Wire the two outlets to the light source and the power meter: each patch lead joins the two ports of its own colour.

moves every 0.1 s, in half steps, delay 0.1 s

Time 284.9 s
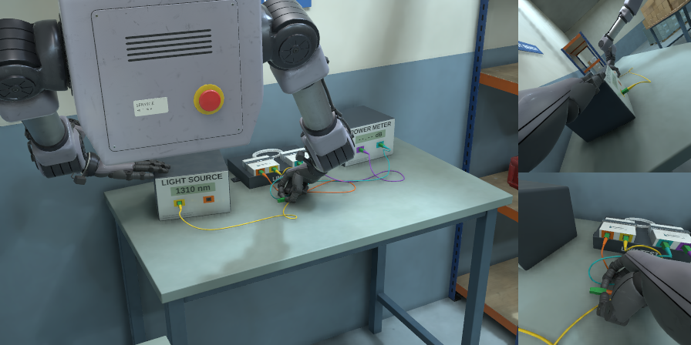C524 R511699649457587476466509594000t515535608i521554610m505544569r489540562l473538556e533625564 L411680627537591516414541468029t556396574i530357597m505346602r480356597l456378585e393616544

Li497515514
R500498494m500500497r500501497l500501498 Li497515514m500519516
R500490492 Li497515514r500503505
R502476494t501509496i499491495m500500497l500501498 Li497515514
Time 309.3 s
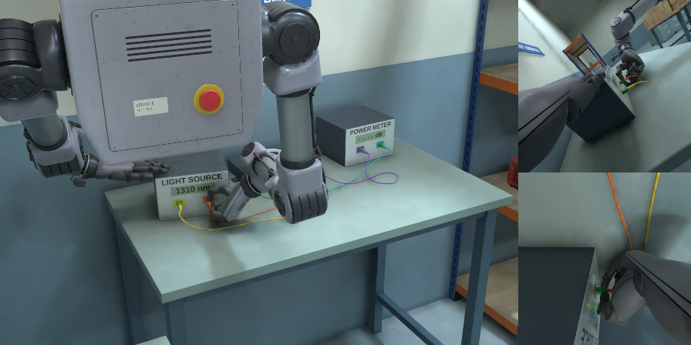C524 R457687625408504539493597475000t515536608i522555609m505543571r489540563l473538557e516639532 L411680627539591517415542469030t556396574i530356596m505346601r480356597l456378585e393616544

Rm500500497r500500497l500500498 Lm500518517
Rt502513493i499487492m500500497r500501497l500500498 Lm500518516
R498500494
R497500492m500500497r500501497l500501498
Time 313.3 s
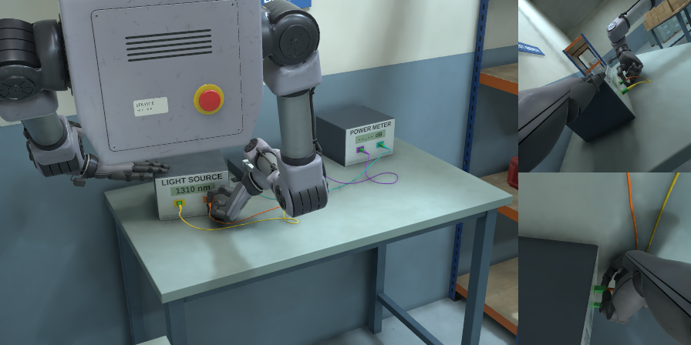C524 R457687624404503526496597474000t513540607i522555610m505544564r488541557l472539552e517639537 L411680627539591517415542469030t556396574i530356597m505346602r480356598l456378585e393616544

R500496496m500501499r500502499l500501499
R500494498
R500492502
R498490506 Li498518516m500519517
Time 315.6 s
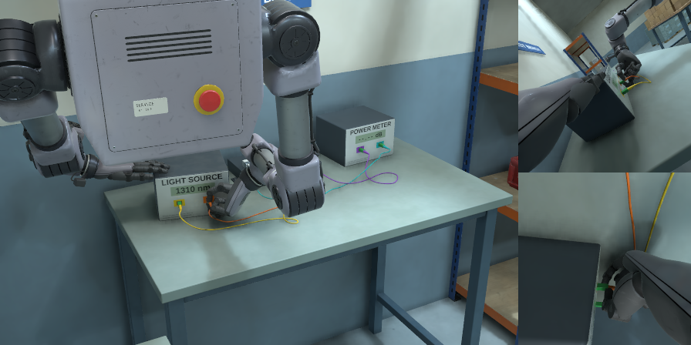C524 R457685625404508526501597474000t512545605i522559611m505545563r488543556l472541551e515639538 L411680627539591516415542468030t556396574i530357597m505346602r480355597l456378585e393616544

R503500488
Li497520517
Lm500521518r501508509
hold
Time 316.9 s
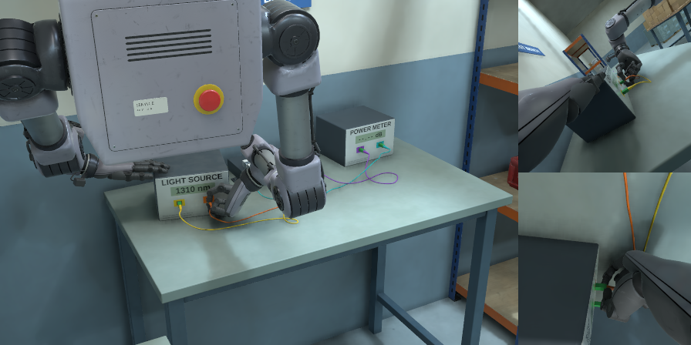C524 R457685624404508526501597474000t514544606i522558611m505545563r488543556l472541551e516639537 L411680627539590517415543469029t556396574i530357597m505347602r480356599l456378585e393616544

R502502492t506519487i498473479 Lr501507506
Rt505512492i498478485m500499503r500499502l500499502
R502500492t503499499i499492494m500498507r500497506l501497505 Lr501506506
R502498492t502489503i500502498m500499507r500498506l500499505 Li497519517m500519516r501507507
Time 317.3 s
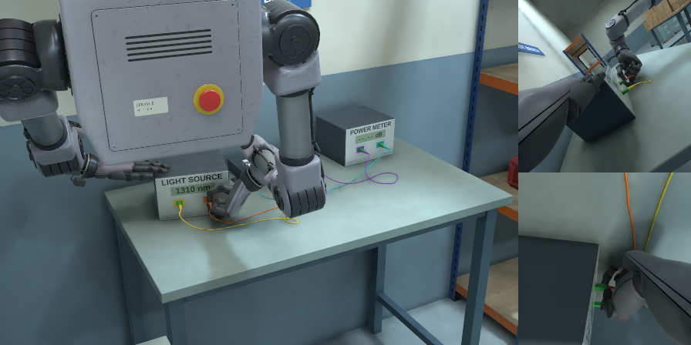C524 R457685624404508526501597474000t513543606i522558611m505544564r488542557l472540552e516639537 L411680627539590517415543469029t556396574i530357597m505347602r480356598l456378585e393616544

Rt502488503i500504499m500500506r500499506l501498506
Rt501489502i500503499m500500506r500500505l500499505 Li497519517r501507507
R502502492500500500500t500495501i500501499m500500502 Li497519516
Rt500499500m500500503 Li497518516
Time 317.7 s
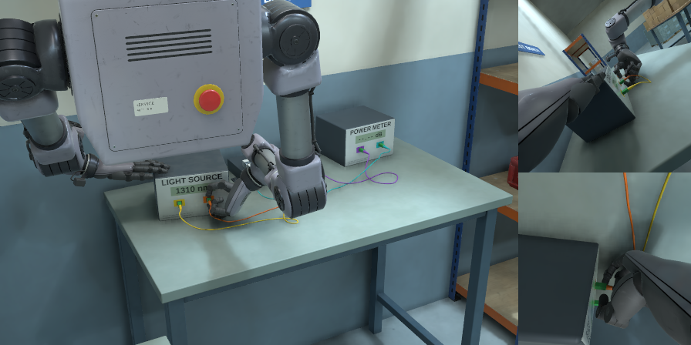C524 R457685624404508526501597475007t515530608i522563610m505543573r489540565l473537559e516639537 L411680627539590516415543469029t556396574i530357597m505347602r480356598l456378585e393616544

Rt500501500
Rm500500501 Li497519516
Ri500499500
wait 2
Ri500499500 Lr501506507
R500502494
Ri500498500 Lr501506507
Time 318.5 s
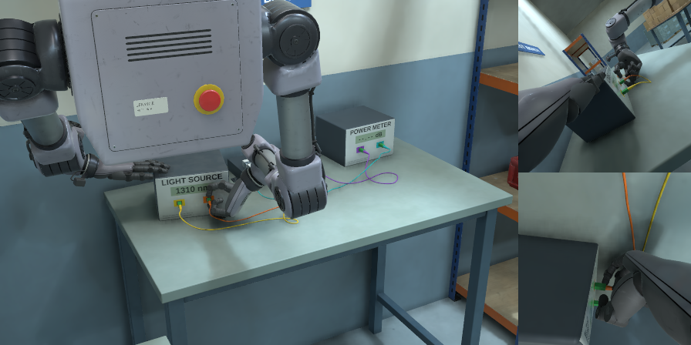C524 R457685624404508526501597475007t515531608i522563610m505543574r489541566l473537560e516639536 L411680627539591516415542469029t556396574i530357597m505347602r480356598l456378585e393616544

hold
Lm500519517r501506506
Ri500499499 Lr501505506
R500504496
R500508498500502502500 Lr501506507
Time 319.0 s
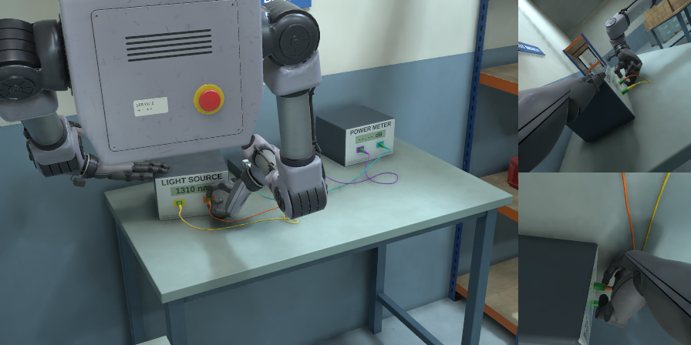C524 R457685624404508526501597475006t515531608i522562610m505543574r489541566l473537560e516639536 L411680627539591516415542469030t556396574i530356596m505346601r480355597l456378585e393616544

R498508498500502504500 Lr502510510
R498508498498502504500 Lr501507506
R500506498498502504500i500501501 Lr502510509
R498506498 Lr501506505
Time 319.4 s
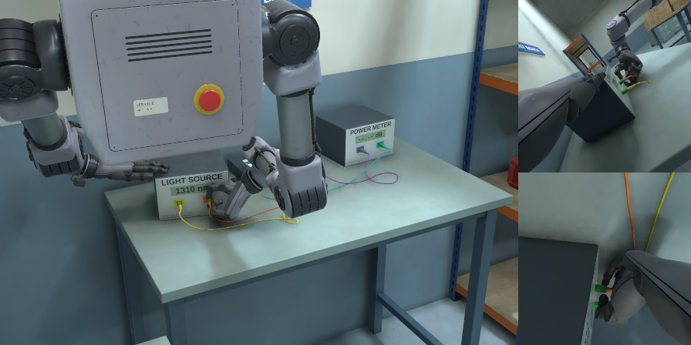C524 R457686625404505527498597474005t515531608i522560609m505543574r489541566l473537560e516639537 L411680627539591517415542469029t556396574i530357597m505346602r480356598l456378585e393616544

R498506496500502502500 Lm500520517
Lr501506506
Ri500503500 Lr501507507
hold
Ri500504501
R498506494 Lr501507508
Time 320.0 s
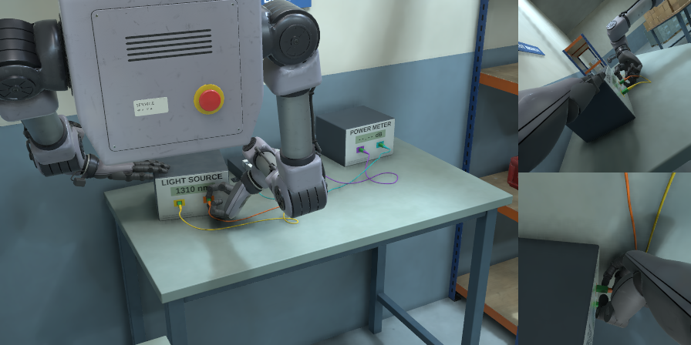C524 R457686625404505528497597474005t515531608i522560609m505543574r489541566l473537560e516639537 L411680627539591516415542469029t556396574i530357597m505347602r480356597l456378585e393616544

Ri500505501 Lr501507508
R498508494t500504500i500498500
Rt500505500i500495500 Lr501506506
Rt500505500 Lr501506506
Rt500504500i500495500 Lr501506506
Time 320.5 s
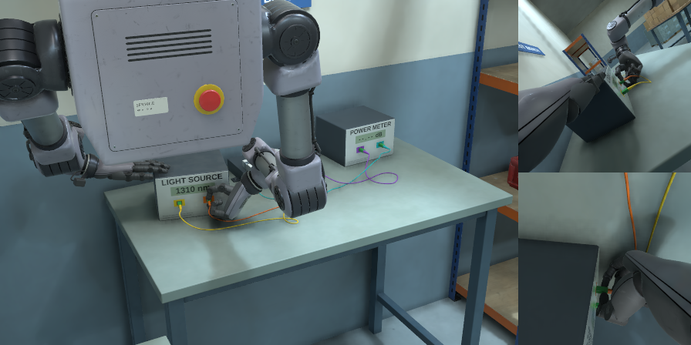C524 R457686625404505528497597474000t515535609i522557609m505543574r489541566l473537560e516639537 L411680627539590516415543469029t556396574i530357597m505347602r480356598l456378585e393616544

R498502494t500498500i499495500 Li497520517
Rt501502499i500498499
Rt501508496i499493495m500500497r500500498l500500498 Lm500520518
Rt501513494i499490493r500500497l500500497
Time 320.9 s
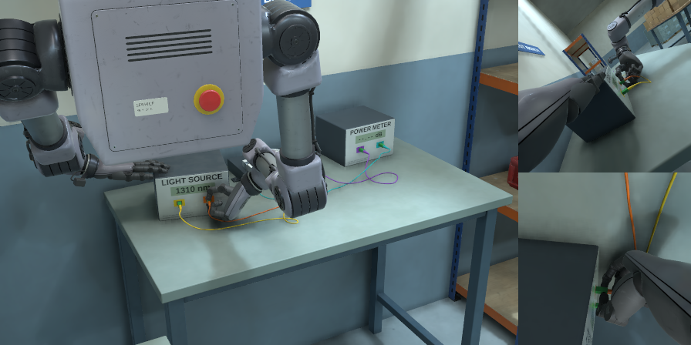C524 R456687625404504528496597474000t516535609i522554610m505543574r489540566l473537560e516639537 L411680627539590516415543469029t556396574i530357597m505347602r480356598l456378585e393616544

Ri499489493m500500497 Lr501505506
Rm500500497r500500497l500500497
Rt502511495m500500497r500500497 Lm500520517
Rm500500497l500500498 Lr501506506
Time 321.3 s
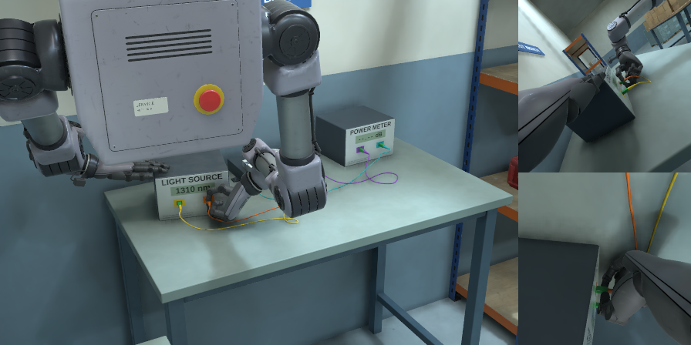C524 R456687625404504528496597474000t515537608i522554609m505543570r489541562l473537556e516639537 L411680627539591516415542469029t556396574i530357597m505346602r480355598l456378585e393616544

Rm500500497r500501497l500500498 Lr501505506
Lr501505506
Rm500500497r500501497l500501498
Li497520517
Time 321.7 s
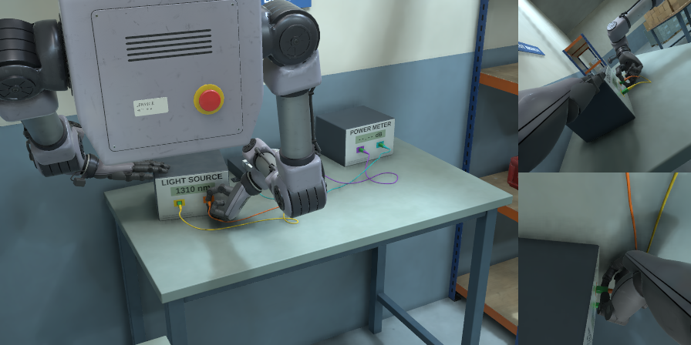C524 R456687625404504528496597474000t515537608i522554609m505544566r488542558l473538553e516639537 L411680627539591516415542469029t556396574i530357597m505347602r480355598l456378585e393616544

R501502490 Li497520517r501505505
R501502488m500501498r500501499l500501499 Li497520517
R503502484 Li497520517r501505505
R503502480 Li497520517r501505505
R504504474l500501499 Li497520517r501505505
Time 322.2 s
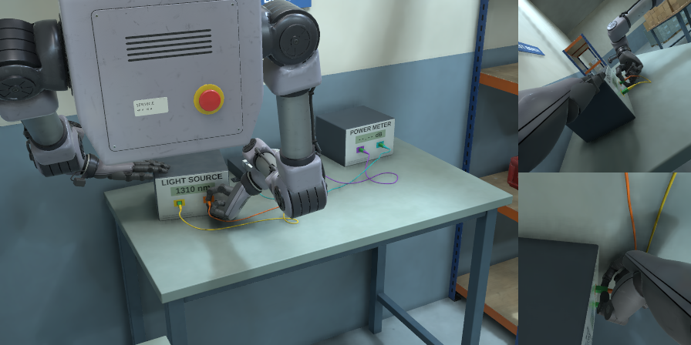C524 R456686625404504528496597475000t516537608i522554610m505544563r488543556l473539552e516639536 L411680627539590516415543469029t556396574i530357597m505347602r480355598l456378585e393616544

R504504468 Li497520517r501505505
R506504462 Li497520517r501505505
R506502474 Li497520517r501505505
R503502488 Li497520517r501505505
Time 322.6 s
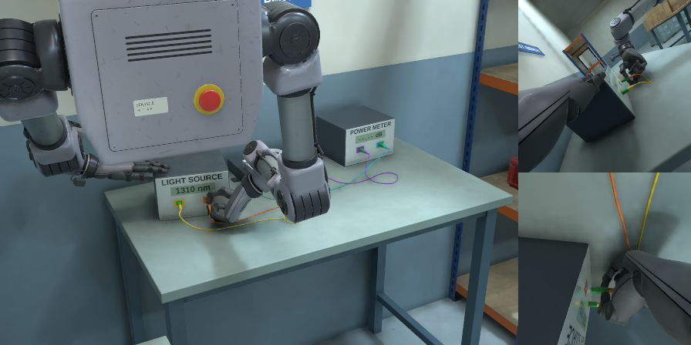C524 R457686620404504528497596474000t514537608i521554609m505545563r488543556l472540551e518639532 L411680627539591516415542469029t556396574i530357597m505347602r480355597l456378585e393615544

Li497520517
Li497520517r501505506
Li497520517r501506506
R500502498498500500500 Lr501505506
R500502500494498502500 Lr501505506
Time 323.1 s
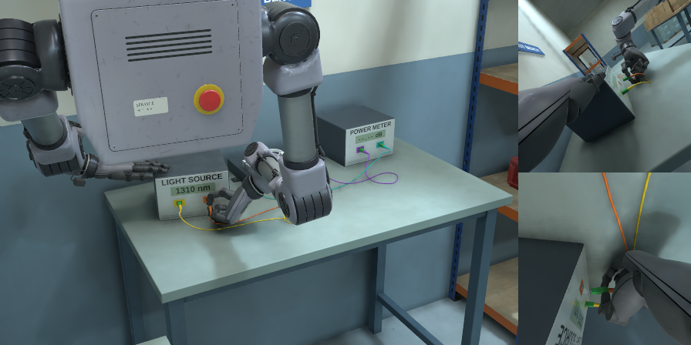C524 R457687619404504528496597474000t514537608i521554609m505545563r488543556l472540551e518639531 L411680627539591516415542469029t556396574i530357597m505347602r480355597l456378585e393616544

R500502502492498502500 Lr501505506
R500502504490498499500
R498502504490498499500 Lr501505505
R498502504492498500500 Lr501505505
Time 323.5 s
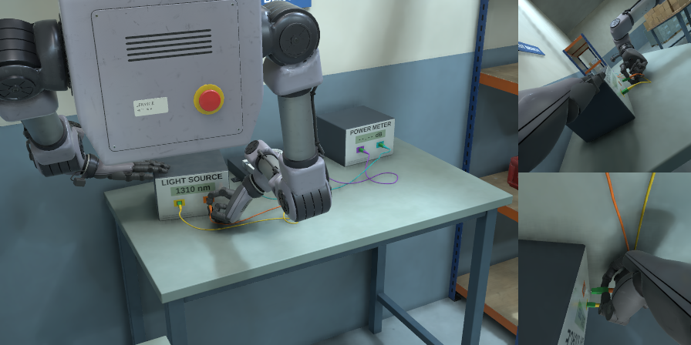C524 R457687620404505527496595469000t514537608i521554609m505545563r488543556l472540551e518639534 L411680627539591516415542469029t556396574i530357597m505346602r480355598l456378585e393616544

R498504502492498500500 Lr501505505
R498502502490498501500 Lr501505505
R500502500 Lr501505505
R500502498496500500500 Lr501505505
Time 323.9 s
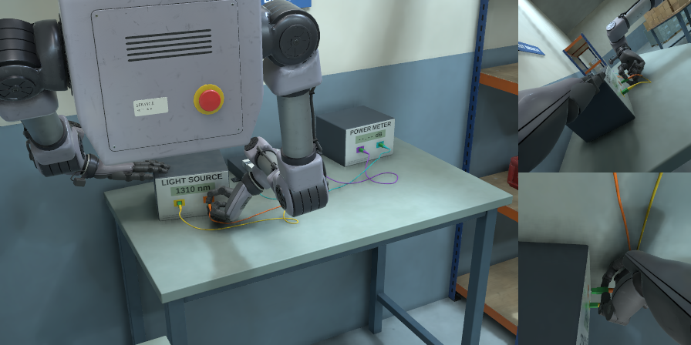C524 R457687622403506525496593463000t514537608i521554609m505545563r488543556l472540551e517638538 L411680627539591516415542469029t556396574i530357597m505346602r480355597l456378585e393616544

Lr501505505
Li497520518r501505506
Lr501506506
Lm500520518r501505506
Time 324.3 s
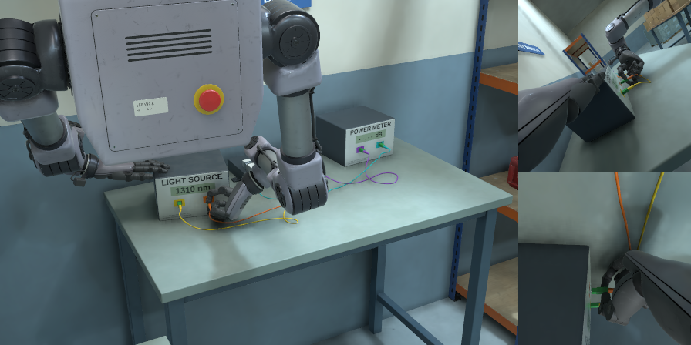C524 R457687622403507525497592461000t514537608i521554609m505545563r488543556l472540551e517638539 L411680627539591516415542469030t556396574i530357597m505346602r480355597l456378585e393616544

R502502496 Lr501505506
R502502498 Lr501505506
R500502502 Li497521518r501506506
R500502504 Lr501505505
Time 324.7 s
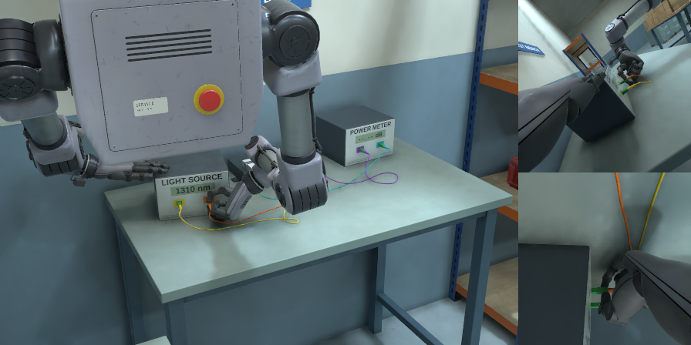C524 R457687622403507525497592461000t514537608i521554609m505545563r488543556l472540551e517638540 L411680627539591516415542469030t556396574i530356597m505346602r480355597l456378585e393615544

R500500504 Li497521517r501505506
R500500502 Lm500520517r501505506
R498500502 Li497520517r501506506
Li497520517r501504504
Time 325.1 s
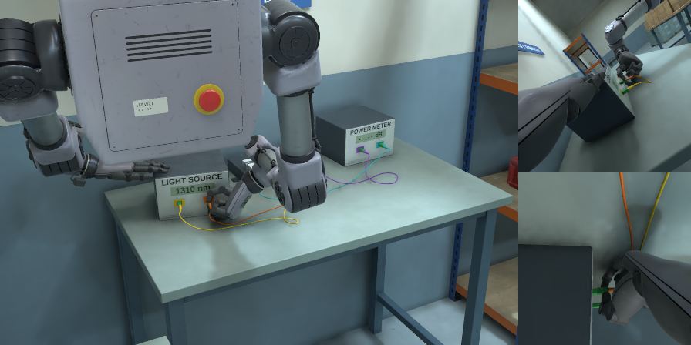C524 R457687624403507525497592461000t513537607i521554609m505545563r488543556l472540551e516638541 L411680627539591516415542468029t556396574i530357597m505346602r480355598l456378585e393615544

Lm500520517r501505505
Li497520517r501505505
R500498500t505517491i499483489m500500501 Li497520517r501505506
R500496500t507524485i498477482 Li497520517r501505506
R500494502t507524484i498477481 Li497520517r501506506
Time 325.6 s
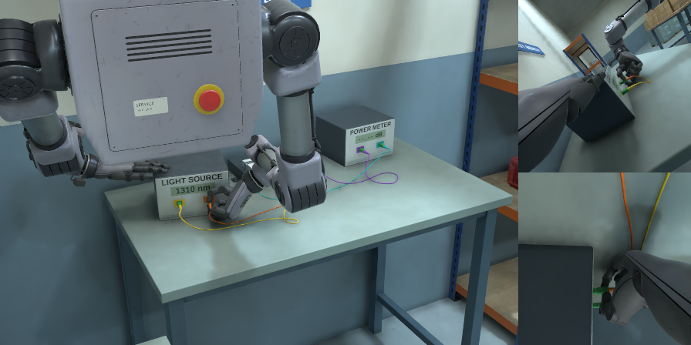C524 R457687624403507525497592461000t513539607i521554609m505544564r488543556l472540551e516638541 L411680627539591516415542468029t556396574i530357597m505347602r480355597l456378585e393616544

R500494504t507524484i498476480m500500499 Li497520517m500521517r501505505
R500494508 Li497520517r501505505
R497494510 Li497520517r501505505
R497492510 Li497520517m500521518r501505505
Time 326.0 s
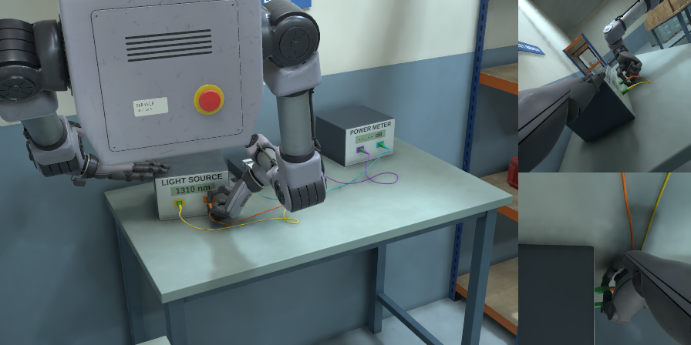C524 R457687624403507525497592460000t512541606i522554609m505544563r488543556l472540551e516638542 L411680627539591516415542468029t556396574i530357597m505347602r480355597l456378585e393616544

Li497520517m500522518r501505505
Li497520517r501505506
Li497520517m500522519r501506506
Li497520517
R498490508 Li497520517r501505506
R498488508 Li497520517m500521519r501506506
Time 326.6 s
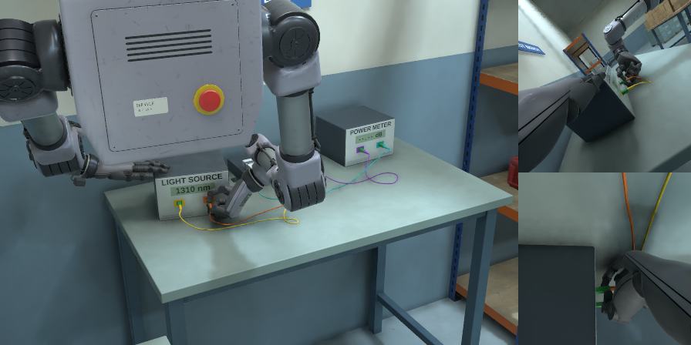C524 R457687624403507525497592460000t511541606i522555609m505544563r488543556l472540551e516637542 L411680627539591516415542468029t556396574i530357597m505347602r480356597l456378585e393615544

R498486508 Li497520517r501506506
R497484510 Li497520517r501506506
R497484512 Li497520517m500520518r501506506
Li497520517m500520517r501506507
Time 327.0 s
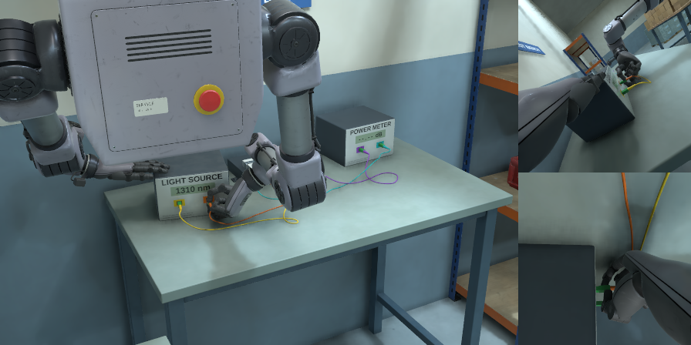C524 R457686624404508525497592460000t512543605i522556610m505544563r488543556l472540551e516637542 L411680627539591516415542468029t556396574i530357597m505346602r480355597l456378585e393616544

Li497520517r501506507
Li497520517r501506507
Li497520517m500521518r501506506
R495488512 Li497520517r501506506
R495486516 Li497520517r501506506
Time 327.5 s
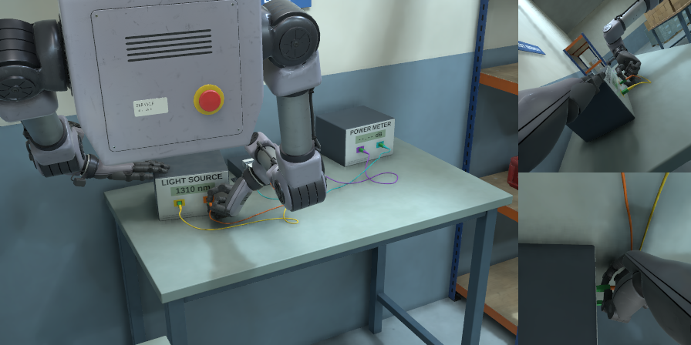C524 R457686625403508525497591460000t512543605i522557610m505544563r488543556l472540551e516637542 L411680627539591516415542468029t556396574i530357597m505346602r480355597l456378585e393616544

R495486518 Li497520517r501506506
R493484522 Li497520517r501506506
R493484522 Li497520517r501506506
Rt508519487i498472478 Li497520517m500522518r501506507
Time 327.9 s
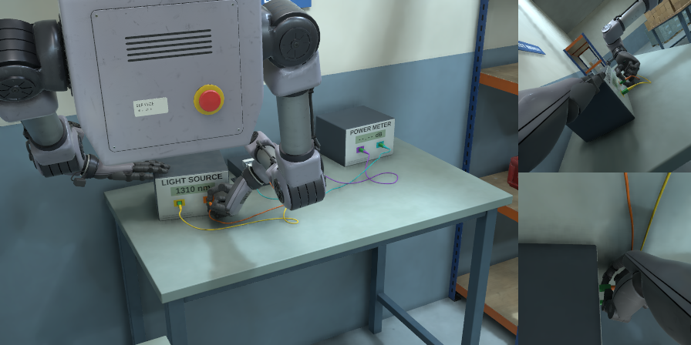C524 R457685625403508525497591459000t512544605i522558610m505544563r488543556l472540551e516637543 L411680627539591516415542468029t556396574i530357597m505346602r480355597l456378585e393615544

Li497520517r501506507
Li497520517r501506507
Li497520517r501506507
R495490510 Li497520517r501506506
R500498498502500500500 Li497520517r501505505
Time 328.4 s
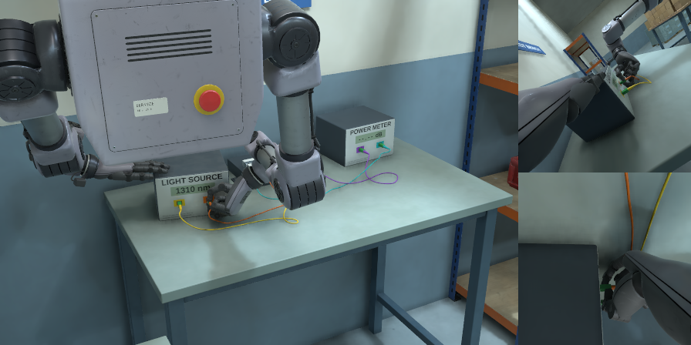C524 R457685626404508525497591459000t511544605i522558610m505544563r488543556l472540551e516637544 L411680627539591516415543468029t556396574i530357597m505347602r480355598l456378585e393615544

R500502494500500500500t507516489i498474481m500500501 Li497520517r501505505
R500502494t506506496i499485490m500499505r500498504l500499503 Li497520517r501506506
R500502494t503493502i500499498m500499506r500499506l500499506 Li497520517r501506506
R498502494504500500500t503489503i501505499m500498508r500498509l500500506 Li497520517r501506506
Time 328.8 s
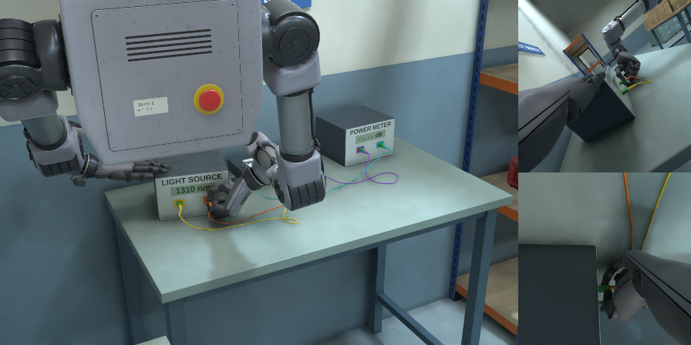C524 R457686625404508525497591459000t512542606i522557610m505544566r488541558l473539553e516637543 L411680627539590516415543469029t556396574i530357597m505347602r480356598l456378585e393616544

R496504494508502500500t503489502i500506499m500500506l500499505 Li497520517r501505506
R498506492512502499500i501505499m500501505r500499506 Li497520517m500521518r501505506
R501504488512502499500t500497500i500502500m500501503l500499502 Li497520517r501505506
R503506482512504499500t500500501r500500501 Li497520517r501505505
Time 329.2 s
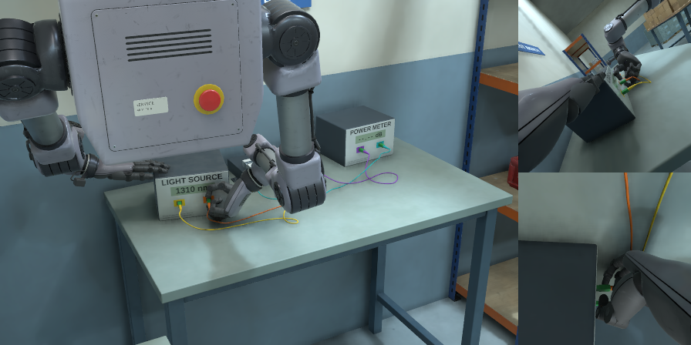C524 R456686625404506527497594466007t516530608i522561609m505543573r489540567l473538559e516638540 L411680627539590516415543469029t556396574i530357597m505347602r480355598l456378585e393616544

R503506478512504501500t500501500i500502501m500500502r500500499 Li497520517r501505505
R503506480510502501500r500500498 Li497520517r501505505
Li497520517r501505505
R503508490 Li497520517r501505505
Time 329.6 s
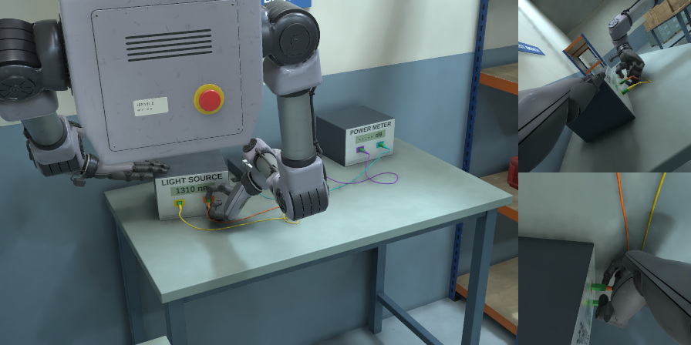C524 R457686623404504529496597474006t515531608i522561609m505543575r489540566l473538560e517639535 L411680627539590516415543469029t556396574i530357597m505347602r480355598l456378585e393616544

Ri500503501 Li497520517r501505505
Rm500500499 Li497520517r501505505
R503506490500500500500 Li497520517r501505506
Li497520517r501505506
Li497520517r501505506
R503508490 Li497520517r501505505
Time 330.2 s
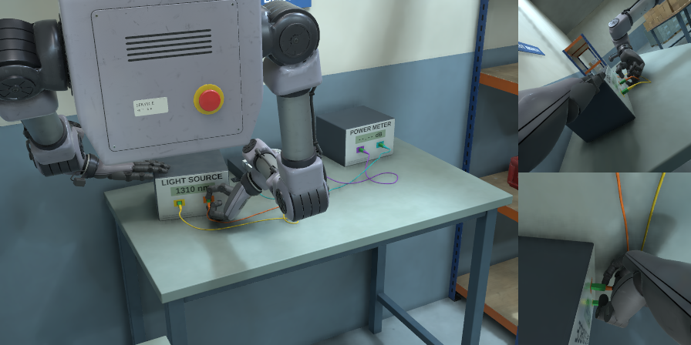C524 R457685623404504529496597475006t516531608i522562610m505543574r489540566l473538560e517639534 L411680627539591516415542469029t556396574i530357597m505347602r480355598l456378585e393616544

R503510488498498500500 Li497520517r501505505
R503510486498496500500 Li497520517r501505505
R503510486496494500500 Li497520517r501505505
R503512486t500503500i500497500 Li497520517r501505505
Rt500505500i500495500 Li497520517r501505505
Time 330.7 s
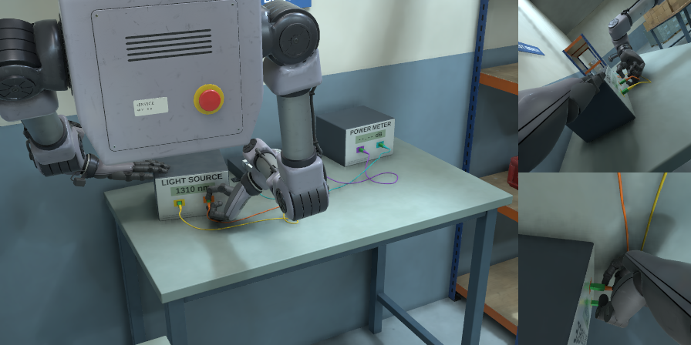C524 R456686622404504526497597475006t516531608i522561609m505543574r489540566l473538560e517639535 L411680627539590516415543469029t556396574i530357597m505347602r480356598l456378585e393616544

R503512488498500502500i500495500 Li497520517r501505506
Rt500503500i500495500 Li497520517r501505506
Rt500498500i500500501 Li497520517r501505506
Rt501509495i499491494m500500498r500500499l500500499 Li497520517r501505505
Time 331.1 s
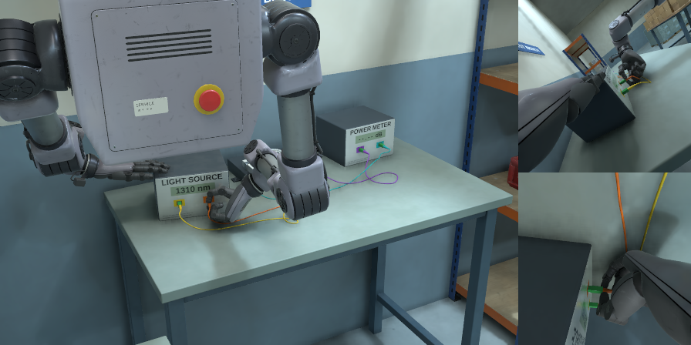C524 R457687621403504526497596474000t515535608i522555610m505543574r489540566l473538560e517639535 L411680627539590516415543469029t556396574i530357597m505347602r480355598l456378585e393616544

R500504494t503520489i499482487m500500497r500500497l500500497 Li497520517m500521518r501505505
Rt504527484i498477481m500500497 Li497520517r501505505
Rm500500497r500500497l500500498 Li497520517r501505505
Rm500500497r500500497l500500498 Li497520517r501505505
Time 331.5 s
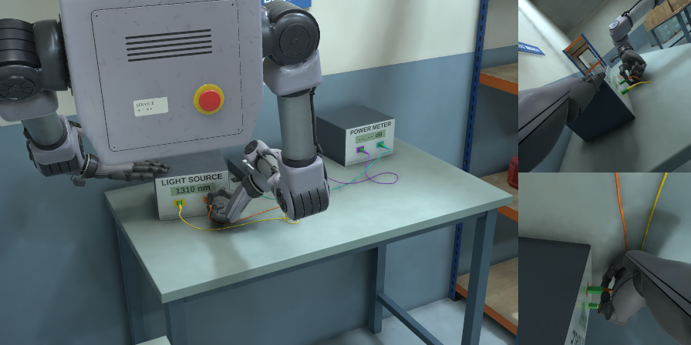C524 R457687621403504526497596473000t514538607i521553609m505543571r489540563l473538557e517639535 L411680627539591516415542469029t556396574i530357597m505347602r480355597l456378585e393616544

Ri498477481m500500497l500500498 Li497520517r501505505
R500500494m500500497r500500497l500500498 Li497520517r501505506
R500496496m500500497l500501498 Li497520517r501505506
R500494500t508523485i498477482m500500497r500501497l500501498 Li497520517r501505506
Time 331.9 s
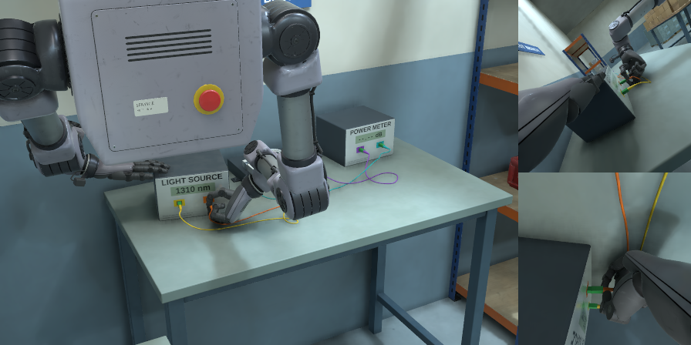C524 R457687621403504526497596473000t512540607i521551608m505544567r489540560l473538555e517639535 L411680627539591516415542469029t556396574i530357597m505347602r480355597l456378585e393616544

R501492510t508519488i499481484m500501499l500501498 Li497520517r501505506
R501492514t508516490i499481484r500501498l500501498 Li497520517r501505506
R501490516t508515491m500502501r500501499 Li497520517r501504505
R499488520t508515490i499482484r500501499l500501499 Li497520517r501504505
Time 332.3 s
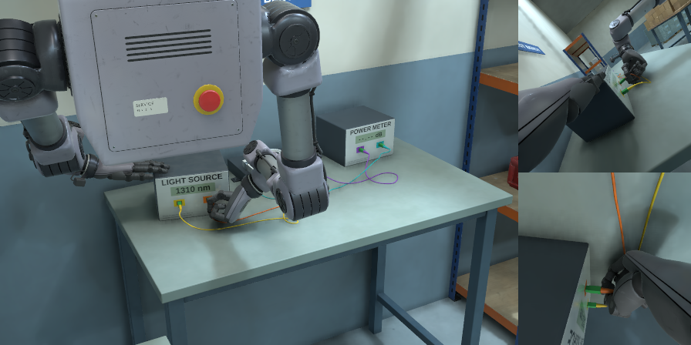C524 R456687621403504525497596472000t513553602i521543605m505544561r488541557l472539552e517639535 L411680627539591516415542468029t556396574i530357597m505346602r480355597l456378585e393615544

R499486524r500502499 Li497520517r501504505
R498486526 Li497520517r502505506
Rt507514489 Li497520517r501505505
Li497521517r502506505
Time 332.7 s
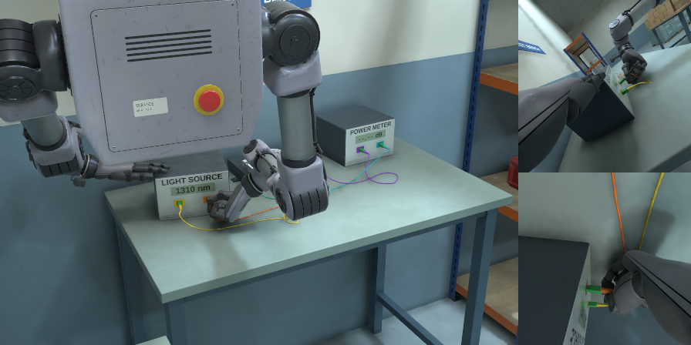C524 R456687621403504526497596472000t513555603i521543605m505545561r488543556l472540551e517639536 L411680627539591516416542467030t556396574i530357597m505346602r480355597l456378585e393615544

Li497521517r501505504
Li497520517r501505504
R499490516 Li497520517r501504504
R500498500 Li497520517r501504503
R500502492t507510492i499485486m500500503r500500501 Li497520517r501503502
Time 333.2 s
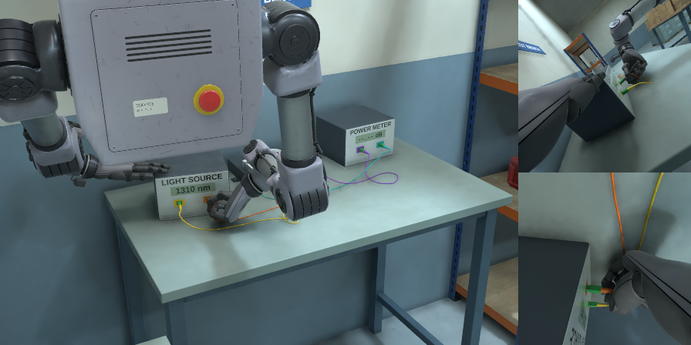C524 R456687621404504526497596472000t513556602i521543605m505545561r488543556l472540551e517639535 L411680627539591516415542468029t556396574i530357597m505347602r480355598l456378585e393616544

Rt503497499i500497496m500499506r500498504l500498503 Li497520517r501502501
Rt502481505i501513503m500497508r500496507l501498506 Li497520517r501501500
R502500496t501476506i502519504m500499510r500499506l500500506 Li497520517r501501499
Rm500501510r500499506l500499505 Li497520517r501500498
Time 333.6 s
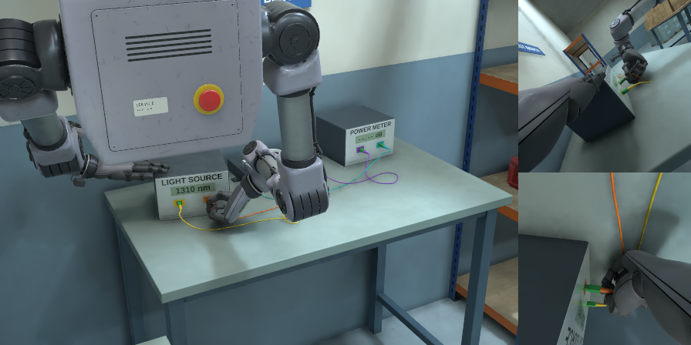C524 R456687620403504526497596473000t512552602i521546606m505543564r489541560l473538554e517639534 L411680627539590517415543469029t556396574i530357597m505347602r480355598l456378585e393616544

Rt504485505m500502509r500500504 Li497520517m500521519r501499497
Rt503495501m500502507 Li497520517r501498496
Rt502499500i501505501m500500501 Li497520517r501498495
Ri500506501 Li497521518m500520518r501497494
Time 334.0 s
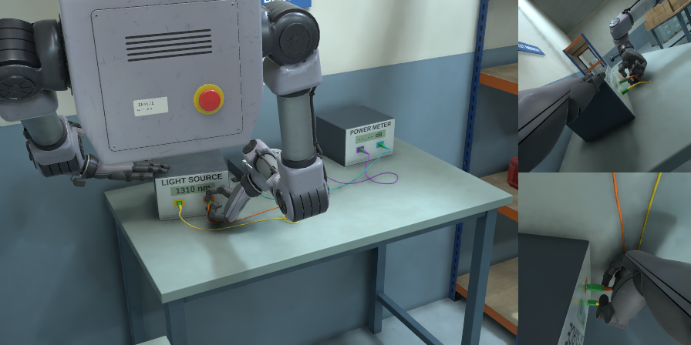C524 R456686620404504526497596473005t515531609i522559609m505544576r489540566l473538559e517639534 L411680627539591516415542469030t556396574i530357596m505346602r480354597l456378585e393616544

Li497521518m500519518r501497494
Ri501506502m500500499 Li497521518r501496493
Li497522518m500520518r501497493
Ri501506502 Li497522519m500522520r500498496
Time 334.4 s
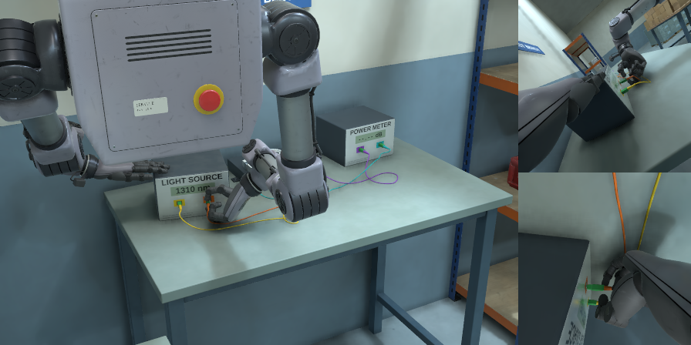C524 R456686620404504526497596473005t516531609i522560609m505543575r489540566l473537559e517639534 L411681627539591516415542468031t556396574i530356596m505345601r480353595l456378585e393616544

Li497522519r501500500
R504506494i501506501 Li497522519m500521519r500501501
R506504496 Li497523519
Li496523519m500522518r500501501
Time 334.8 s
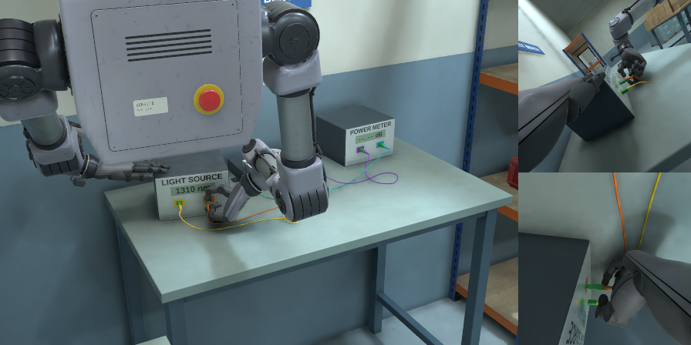C524 R456686620404504526497596473006t516531609i522562610m505544575r489540566l473537559e517639534 L411681627539591516415542468030t556396574i530356596m505345601r480354596l456378585e393616544

Li496523519m500521518r500501501
Ri500504500 Li496523519m500520517
Ri500503500 Li497523519m500521517r500501501
Ri500503500 Li496523519r500501500
